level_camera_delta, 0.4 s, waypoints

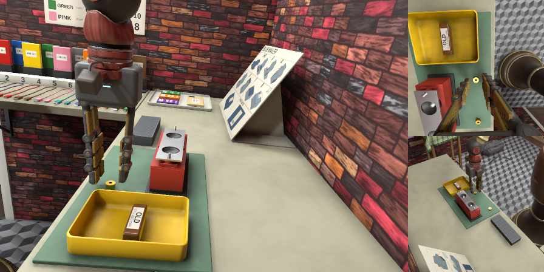R -135 241 433, 0 100 0, -100 0 -3, 32. Camera 286, 4 35 94, 99 -12 0

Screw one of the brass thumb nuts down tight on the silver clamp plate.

R500514500500500500475
